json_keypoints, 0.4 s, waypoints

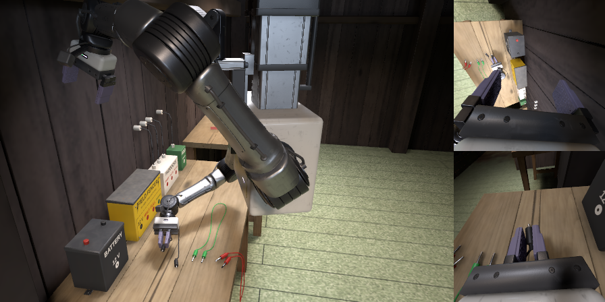R 356 -161 91, 12 92 -38, 99 -12 2, 15. L 486 30 735, 38 -18 -91, 79 -45 42, 94. Base. Camera 242 834 887, -12 -91 -39, -99 13 0
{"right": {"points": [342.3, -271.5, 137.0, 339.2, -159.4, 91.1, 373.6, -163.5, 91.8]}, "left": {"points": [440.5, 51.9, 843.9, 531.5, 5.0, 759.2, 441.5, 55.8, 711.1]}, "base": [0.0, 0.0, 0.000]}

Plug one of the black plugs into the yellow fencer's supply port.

{"right": {"points": [297.0, -295.5, 141.6, 354.0, -191.4, 121.5, 370.7, -202.4, 121.7]}, "left": {"points": [440.3, 52.1, 843.5, 531.2, 5.3, 758.7, 441.1, 56.1, 710.7]}}
